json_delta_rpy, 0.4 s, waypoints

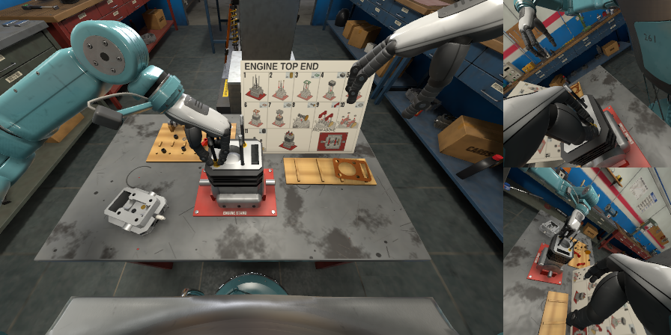R 432 -216 328, 0 0 -100, 50 87 1, 72, tips 15 3 125, 21 90 126, 4 90 126. L 403 78 207, -16 0 -99, -10 100 1, 0, tips 16 -35 124, 16 -56 126, 7 -45 63. Base. Head 0 55. Camera 181 0 495, 57 0 -82, 0 -100 0

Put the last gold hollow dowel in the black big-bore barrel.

{"right": {"position": {"x": 0.0, "y": 0.1, "z": 0.0}, "thumb": {"thumb_x": 0.1, "thumb_y": -0.5, "thumb_z": 0.1}, "index": {"index_x": 0.0, "index_y": 0.2, "index_z": 0.0}, "middle": {"middle_x": 0.1, "middle_y": 0.3, "middle_z": 0.0}}, "left": {"position": {"x": 1.6, "y": -3.3, "z": -0.5}, "rotation": {"roll": 0.1, "pitch": 0.1, "yaw": -0.1}, "thumb": {"thumb_x": 0.6, "thumb_y": -8.7, "thumb_z": -2.6}, "index": {"index_x": 1.9, "index_y": 10.1, "index_z": -3.6}, "middle": {"middle_x": 0.0, "middle_y": 0.0, "middle_z": -0.1}}, "head": {"pan": -0.1, "tilt": 0.1}}
